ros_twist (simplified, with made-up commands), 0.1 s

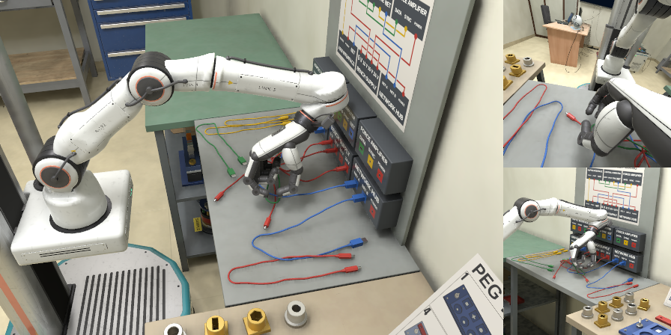R 586 -172 50, -7 -39 -92, -98 19 0, 5, tips 24 48 155, 26 86 157, 9 62 105, -14 57 93, -30 55 84. Base. Camera 428 -953 775, 11 78 -62, 99 -16 -3

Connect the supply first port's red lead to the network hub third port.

twist: {linear: {x: -0.055, y: -0.096, z: -0.066}, angular: {x: -0.01, y: 0.01, z: -0.09}}
gripper: {position: 0.005}
thumb: {thumb_x: 0.000, thumb_y: 0.000, thumb_z: 0.000}
index: {index_x: 0.000, index_y: 0.000, index_z: 0.000}
middle: {middle_x: 0.000, middle_y: 0.000, middle_z: 0.000}
ring: {ring_x: 0.000, ring_y: 0.000, ring_z: 0.000}
little: {little_x: 0.000, little_y: 0.000, little_z: 0.000}
cmd_vel: {linear: {x: 0.000, y: 0.000}, angular: {z: 0.00}}
